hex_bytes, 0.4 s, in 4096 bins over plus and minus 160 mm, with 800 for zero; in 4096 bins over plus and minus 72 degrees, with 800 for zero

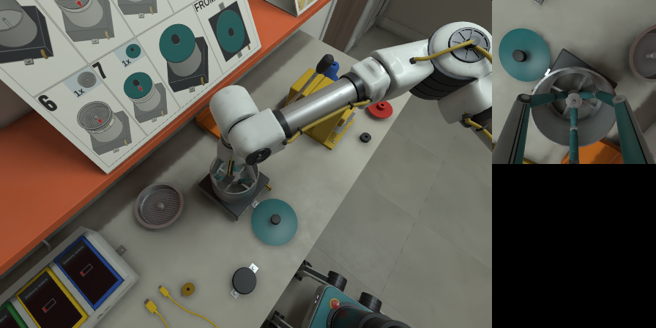R -3 633 276, 0 100 0, -80 0 61, 27, tips 0 -20 199, 16 10 199, -18 10 199. Camera 725, 4 89 45, 100 -5 0

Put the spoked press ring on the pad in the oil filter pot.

7FF80281A800800800E4280077D8288C4851846730881853
